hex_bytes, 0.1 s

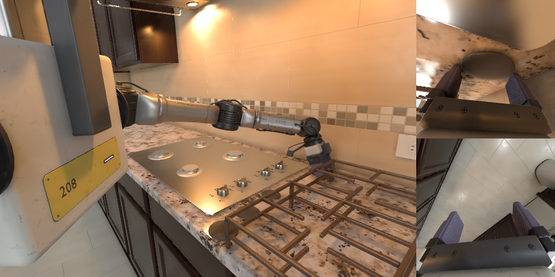R -10 110 -148, 0 100 0, -6 0 -100, 94. L 429 360 793, 30 91 -29, 68 0 73, 85. Base. Camera 1289, -2 26 97, 100 6 0

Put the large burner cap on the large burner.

800800800800800800000800800800800800800826800800800
